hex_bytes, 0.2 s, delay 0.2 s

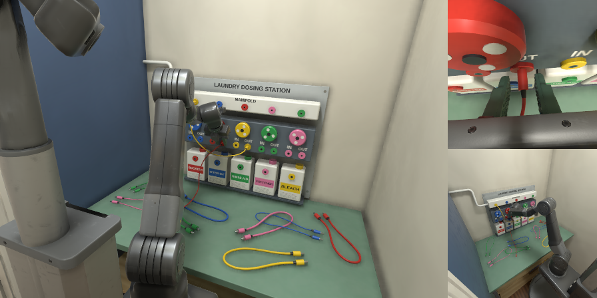R 4 390 1148, 22 78 59, 94 0 -35, 30. Base. Camera 663, 1 35 94, 100 -4 0

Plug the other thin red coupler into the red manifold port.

7D67FD6C6800800800C4E7FC800800
